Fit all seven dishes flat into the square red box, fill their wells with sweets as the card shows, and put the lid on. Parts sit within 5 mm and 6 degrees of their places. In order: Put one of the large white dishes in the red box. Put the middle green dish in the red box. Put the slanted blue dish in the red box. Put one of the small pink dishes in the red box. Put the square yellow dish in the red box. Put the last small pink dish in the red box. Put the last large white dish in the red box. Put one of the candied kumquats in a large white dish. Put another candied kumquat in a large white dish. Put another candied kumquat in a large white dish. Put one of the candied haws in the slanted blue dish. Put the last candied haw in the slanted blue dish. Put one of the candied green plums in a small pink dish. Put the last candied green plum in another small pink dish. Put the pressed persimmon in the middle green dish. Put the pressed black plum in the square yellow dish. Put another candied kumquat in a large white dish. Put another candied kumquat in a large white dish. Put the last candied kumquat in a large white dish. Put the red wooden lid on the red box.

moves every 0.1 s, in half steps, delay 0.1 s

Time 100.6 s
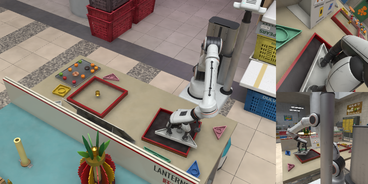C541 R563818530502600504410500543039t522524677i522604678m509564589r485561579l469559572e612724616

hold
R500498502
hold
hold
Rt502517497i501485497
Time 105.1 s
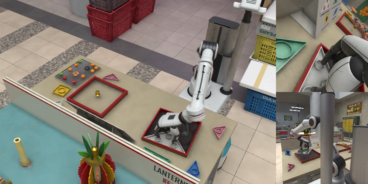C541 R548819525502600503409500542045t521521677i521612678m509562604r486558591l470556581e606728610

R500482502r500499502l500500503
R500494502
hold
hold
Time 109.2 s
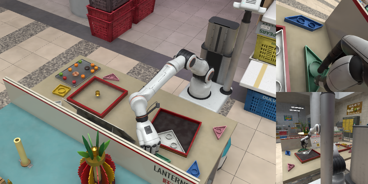C541 R526822504500600500543500410000t521551677i523581678m509562605r486557594l469556585e575743608

R502512504498502502500
R502516502
R500514502500500500500
R500516502
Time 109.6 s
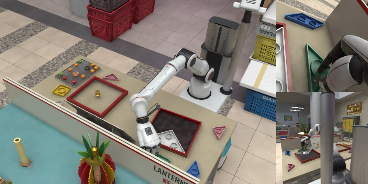C541 R527825504500600500543500409000t521551677i523581678m509562605r486557594l469556585e576742608

R500514502
R502510502
hold
Rt500501500i500501500
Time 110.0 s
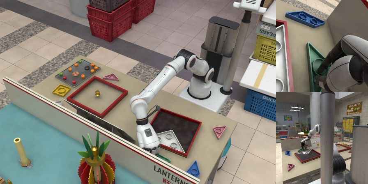C541 R526828504500600500543500410000t521552677i523581678m509562605r486557594l469556585e575743607

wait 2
Rt500506499i500496500
hold
Rt500505500i501495500
Rt500499500i501494500
Rt500505498i501494498m500500499r500500499l501500499
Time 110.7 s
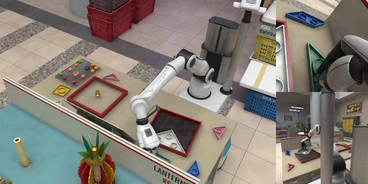C541 R527827504500600500543500410000t521555677i523578679m509562605r486557594l469556585e575743607

Rt501511496i502490495m500500496r500500496l501500496
Rt501515495i502488494m500499495r500500496
Rm500500495r500500496l501501496
Rm500500495r500500496l501501496
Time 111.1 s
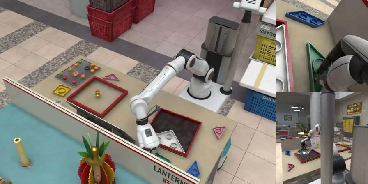C541 R526828504500600500543500410000t521557676i524574677m509561601r486557590l470556581e575743607

Rt502512496m500500496r500501496
Rm500500496r500501496l500501497
Rm500500496r500501496l500501497
R502498502m500500496r500501496l500501497
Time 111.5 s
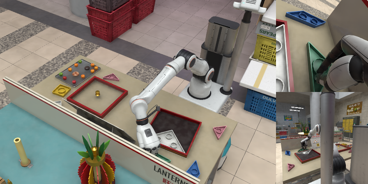C541 R526828504500600500543500410000t521557676i524574677m509562595r486558585l470557577e575743607

R502490502m500500496r500501496l500501497
R502478502
R500462500m500501497r499502498l500501498
R500452500
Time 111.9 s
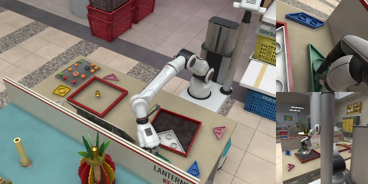C541 R527825504500600500543500410000t521557676i524574677m509562591r486559581l469559573e575742608

R500450502
R500462502
hold
hold
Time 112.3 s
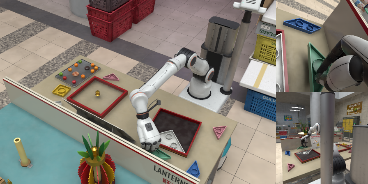C541 R526816504500600500543500410000t521557676i524574677m509563589r486560580l469559572e576741609

hold
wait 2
R502498500
hold
hold
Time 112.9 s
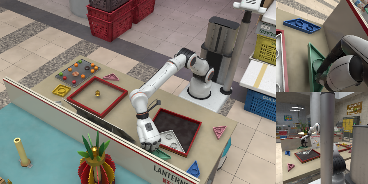C541 R527817504500600500543500410000t521557676i524574677m509563589r486560580l469559572e576741608

hold
R504498512500508500500
R510496524500518500500
R517494540498532500500
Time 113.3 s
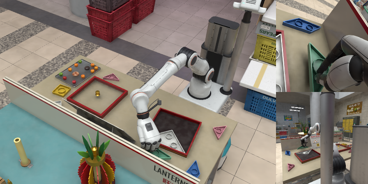C541 R527817505500600501539500408000t521557676i524574677m509563589r486560580l469559572e577740609

R523496556500544500500
R527496568500554500500
R529496574500560500500
R529496574500560500500
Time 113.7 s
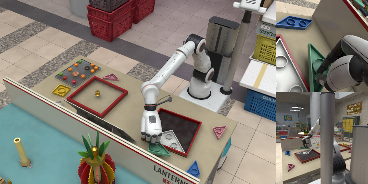C541 R532817517501600500504500400000t521557676i524574677m509563589r486560580l469559572e589726623

R529498572502558500500
R527498564502552500500
R525496558502548500500
R523496552502544502500
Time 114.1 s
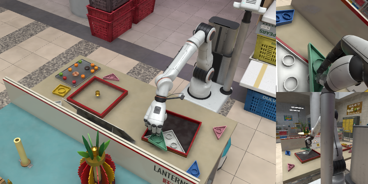C541 R538817532502600498462499407000t521557676i524574677m509563589r486560580l469559572e604717639

R523498552504542502500
R521498548504538500500
R521496548502540500500
R521496550502542500500
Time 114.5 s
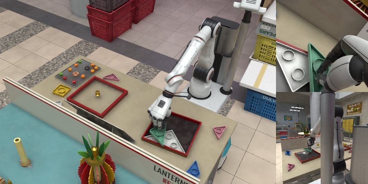C541 R542817543503600498435500424000t521557676i524574677m509563589r486560580l469559572e613714649

R521498552502542500500
R521498554504544500500
R525498560504550500500
R525496566502556500500
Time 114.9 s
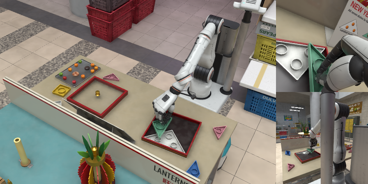C541 R547817554502600496413500450000t521557676i524574677m509563589r486560580l469559572e620714658

R525496570502560500500
R527498572504562500500t502513496i502490496m500501499r500501499
R527500570504558500500
R523500560504550500500
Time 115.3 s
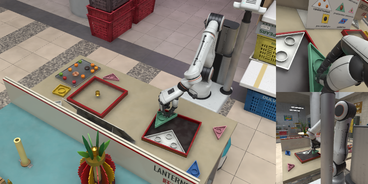C541 R553816570501600494400500493000t521558676i524575677m509564589r486560579l469559572e624714667

R517498542504536500500
R510500528504524500500
R504506514504512498500
R500512504
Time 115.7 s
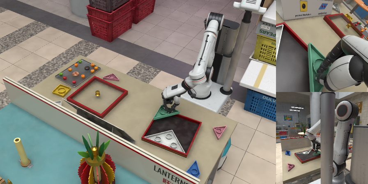C541 R556817578499600494401500517000t522558676i524575677m509564589r486561579l469559572e624715671

R498510500
hold
hold
hold
hold
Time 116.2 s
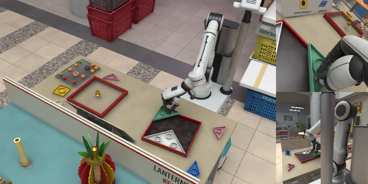C541 R556819578500600496402501517000t522558676i524575677m509564589r486561579l469559572e624714669

hold
R498500500
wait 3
R502500498500500502500
R504502498500500504500
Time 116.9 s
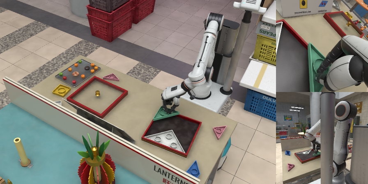C541 R556819578500600496402500517000t522558676i524575677m509564589r486561579l469559572e624714669

R504502498500500504500
R502502498
R502504498498500502500
R500508500
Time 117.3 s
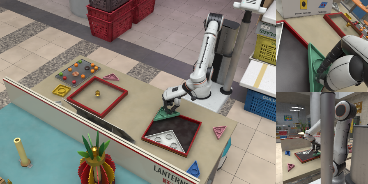C541 R556820577497600496402498517000t522558676i524575677m509564589r486561579l469559572e623714668

R500512500
R500516500
R500520500
R498520502
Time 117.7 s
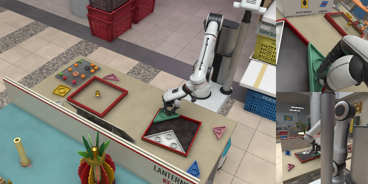C541 R557823577497600495402498517000t522558676i524575677m509564589r486561579l469559572e623714667

R498514504
R498506506
R498502506
R498502506
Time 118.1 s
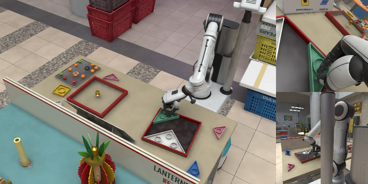C541 R556826578497600495402498517000t522558676i524575677m509564589r486561579l469559572e622714666

hold
R500500502
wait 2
Rt501506498i501494498
Rt499500500i500499500
Rt500499500i500501500
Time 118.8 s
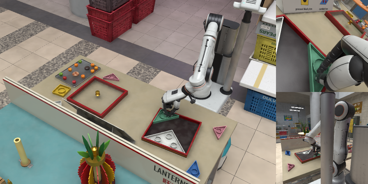C541 R556826578497600495402498517000t521558676i524576677m509564589r486561579l469559572e622714666

Rt500499500
R500498500
R500496500
R500492502
R500486502
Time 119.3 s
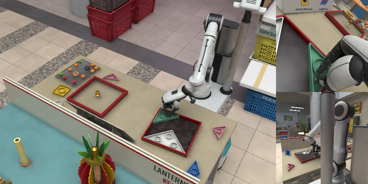C541 R556826578497600495402498517000t521556676i524577678m509564589r486561579l469559572e622714666

R498472500
R500460498t500499500i499501500m500498507r500500504l501498505
R502464488500492500500t500498500i499502500m500499506r500498505l500498504
R506474474502482498500t500498501i499503501m500499510r500497510l501497508
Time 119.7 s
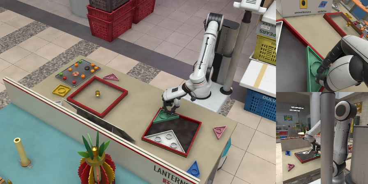C541 R556820578497600495402498517000t521556676i524577677m509563591r486560580l469559573e623714669

R511486450502466498500t500498501r500499506l501499505
R517496430500454500500m500501505r500500505l501500504
R521500414500444500500m500500503r500500503l500500502
R523498406500438498500m500500503r500499504l500500502
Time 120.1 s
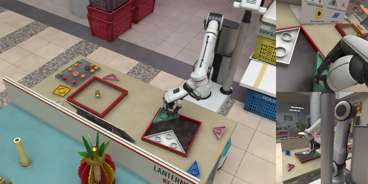C541 R559817568498600496400498494000t521554677i523580678m509562600r486558589l469556581e623714668

R525498404498436498500m499500503l500500502
R524498400496436500500m499500503l501500502
R523498406496438500500
R521498410498440498500l501499501
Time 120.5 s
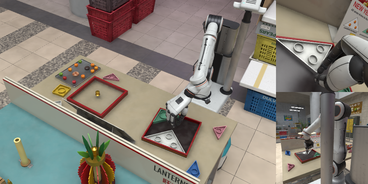C541 R564817547500600498414499449000t521553677i523580678m508562604r486557593l469556584e620714660

R519498416496444498500
R517498424496450498500
R517496428496454498500
R515496428496454498500
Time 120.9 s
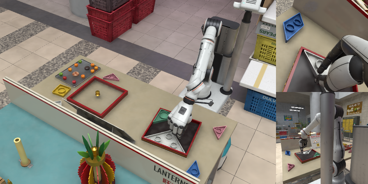C541 R569817528501600500443501418000t521553677i523580678m508562605r486557594l470555585e616714648

R515498432494456498500
R515498432496456498500
R517498426496452500500
R519500422496448498500
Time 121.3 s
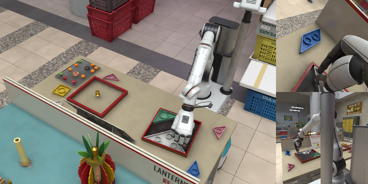C541 R573817513501600501473501404000t521553677i523580678m508562605r486557594l470555585e611716636

R523500416498444498500
R523498408498440498500
R523498408496442498500
R521500416496446496500
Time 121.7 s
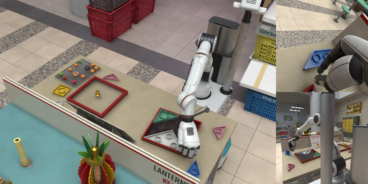C541 R578817494500600502516502401000t521553677i523580678m508562605r486557594l470555585e604724618

R521500422496450496500
R517502432498456498500
R515502440498460498500
R513500450498466498500
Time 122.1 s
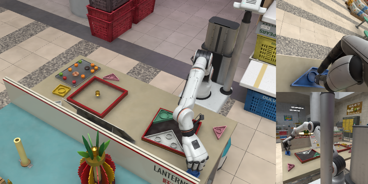C541 R582817477499600501551502414000t521553677i523580678m508562605r486557594l470555585e597739598

R509498464498476498500
R506502478498486498500
R502518492498494498500
R500522500
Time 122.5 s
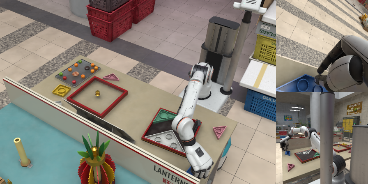C541 R585818468499600501568501426000t521553677i523580678m508562605r486557594l470555585e594754586

hold
hold
hold
hold
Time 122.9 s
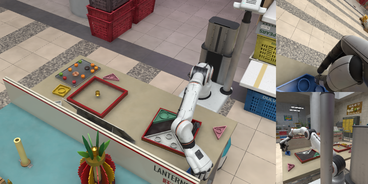C541 R585821468500600500568500427000t521553677i523580678m508562605r486557594l470555585e593755586

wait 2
R500498504
hold
R500496504
hold
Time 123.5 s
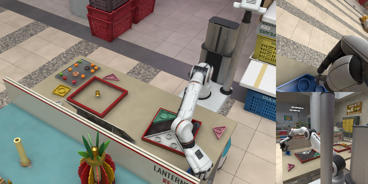C541 R585821468500600500568500427000t521553677i523580678m508562605r486557594l470555585e593755586

hold
R498504502500502500500t501498500i500501500
R498510502
R500512504500504500500t500499500
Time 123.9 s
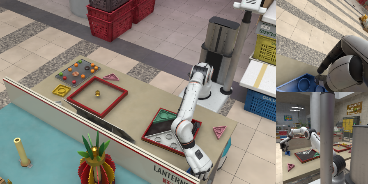C541 R585821468500600500567500426000t521552677i523580678m508562605r486557594l470555585e593755586

R500510504
R500510502
R498514502
R498516502
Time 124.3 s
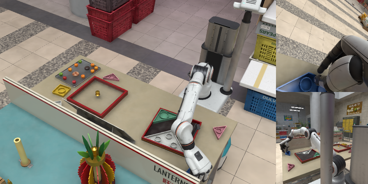C541 R585825468500600501566500425000t521552677i523580678m508562605r486557594l470555585e594754586

R500516502
R500512504
R500510504
hold
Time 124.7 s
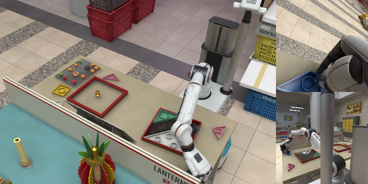C541 R585828468500600500566500425000t521553677i523580678m508562605r486557594l470555585e594754586

R500506502500502498500
Rt501498500
hold
Rt500503500i500497500
Rt500504500i500495500
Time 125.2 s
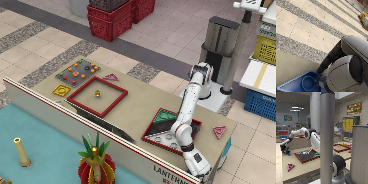C541 R585828468500600501566500424000t521552676i523580678m508562605r486557594l470555585e594754586

Ri501494500
Rt501505500i501495500
Rt500505500i500499499
Rt500502500i500496499
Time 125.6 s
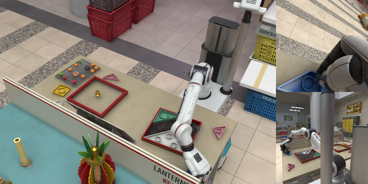C541 R585828468500600501566500424000t521554677i523576679m508562605r486557594l470555585e594754586

Rt501507497i501490497m501500498r500500498l500501499
Rt502513495i503483494m501499495r500500496l501500496
Rt502518493i503480492r500500496l501501496
Rm500500495r500500496l501501496
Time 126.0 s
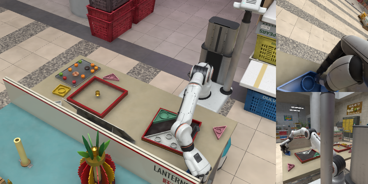C541 R585828468500600501566500424000t521555677i523574679m509562603r486557592l470556583e594754586

Ri503482493m500500495r500500496l501501496
Rm500500496r500501496
R500504502m500500496r500501496l500501497
R500496502m500500496r499501496l500501497
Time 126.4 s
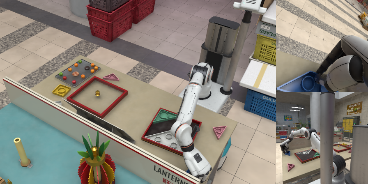C541 R585828468500600501566500424000t521556676i523574678m509562597r486557586l471557578e594754586

R500486502m500500496r499501496l500501497
R500470502m500501496r499501497l500501497
R498456502
R498450504m500502498r500502498l500501498
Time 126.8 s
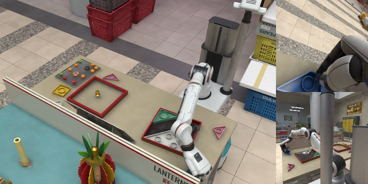C541 R585825468501600501566500424000t521556676i523574678m509562591r486558581l470558574e594754586

R500454502
R500468502
hold
hold
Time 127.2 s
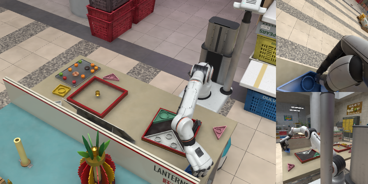C541 R585816468501600500566500424000t521556676i523574678m509564589r486560580l469559572e594753587

hold
R498496518500506500500
R495496534500512502500
R493494552500520502500
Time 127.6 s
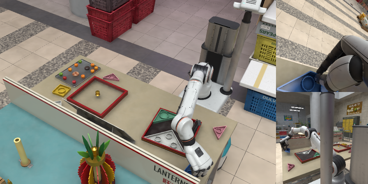C541 R585817469501600501564500423000t521556676i523574678m509564589r486560580l469559572e594751588

R491496564500526500500
R489498576500530500500
R487498584500536500500
R485496594502540502500
